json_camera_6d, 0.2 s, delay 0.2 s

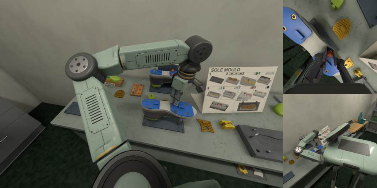R 175 30 478, 0 71 71, 76 -45 46, 18. Base. Head -12 45. Camera 1349, 0 -71 -71
{"arm": {"position": [0.175, 0.030, 0.478], "rotation": [-0.644, -0.541, 0.541, 0.765, -0.454, 0.457], "gripper": 0.018}, "base": [0.000, 0.000, 0.000], "head": [-0.208, 0.785]}

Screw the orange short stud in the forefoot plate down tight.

{"arm": {"position": [0.175, 0.030, 0.478], "rotation": [0.172, -0.695, 0.698, 0.985, 0.121, -0.123], "gripper": 0.000}, "base": [0.000, 0.000, 0.000], "head": [-0.211, 0.784]}
